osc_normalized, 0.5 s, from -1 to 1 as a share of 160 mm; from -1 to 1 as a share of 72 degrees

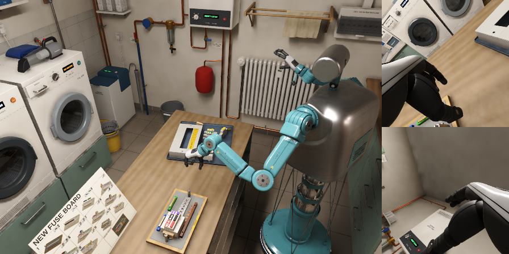R 528 -257 1294, 97 -12 -22, 25 32 91, 96, tips 15 -12 123, 21 106 124, 4 106 125. L 379 582 992, 0 0 -100, -83 -56 0, 36, tips 15 -11 125, 15 -82 125, 6 -43 74. Base. Camera -467 1245 2014, 64 -50 -58, -63 -78 -3

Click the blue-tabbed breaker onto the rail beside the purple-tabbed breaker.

[0.000, 0.000, 0.000, 0.000, 0.000, 0.000, -1.00, 0.000, 0.000, 0.000, 0.000, 0.000, 0.000, 0.000, 0.000, 0.000, 0.432, -0.679, -0.048, -0.001, 0.000, 0.039, 0.25, 0.000, 0.000, 0.000, 0.000, 0.000, 0.000, 0.000, 0.000, 0.000, 0.000, 0.000, 0.000]
